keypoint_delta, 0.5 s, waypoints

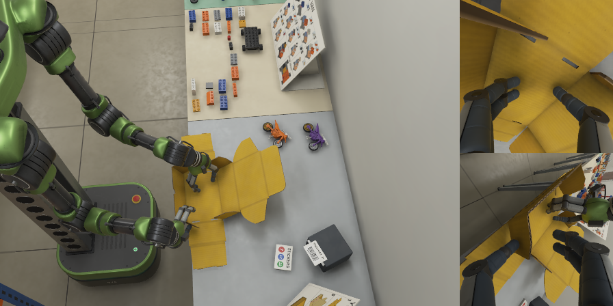R -185 1538 592, 32 62 72, 9 -77 63, 53, tips 0 -36 145, 12 34 146, -12 34 146. L -139 1597 761, 10 97 -21, 85 3 53, 52, tips 0 35 146, 12 -34 146, -12 -34 146. Base. Camera 2419, -2 87 49, 100 3 0

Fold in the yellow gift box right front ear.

R525501562443509500400526501t500501500i500500500m500500500 L498505500506499503499500498t500499500i500496502m500500500 B500500500
